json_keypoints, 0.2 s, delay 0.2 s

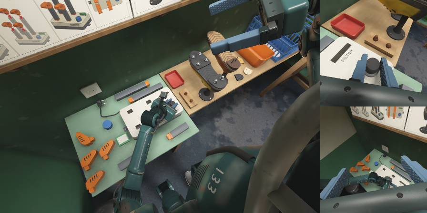R 359 -76 594, 47 72 -51, 83 -56 -4, 110. L 444 -75 105, 34 -74 -58, -91 -41 -1, 26. Base. Camera 169 149 797, 37 -21 -90, -45 -89 2
{"right": {"points": [303.3, -162.5, 655.1, 305.6, -39.5, 595.9, 413.0, -112.6, 591.1]}, "left": {"points": [403.6, 13.9, 175.0, 423.2, -84.4, 105.1, 465.5, -65.3, 105.4]}, "base": [0.0, 0.0, 0.000]}

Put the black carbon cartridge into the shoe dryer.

{"right": {"points": [303.3, -162.1, 655.2, 305.7, -39.2, 595.9, 413.1, -112.3, 591.2]}, "left": {"points": [403.6, 14.4, 164.7, 429.3, -80.7, 94.2, 459.7, -66.9, 94.6]}, "base": [-0.1, -0.2, 0.000]}
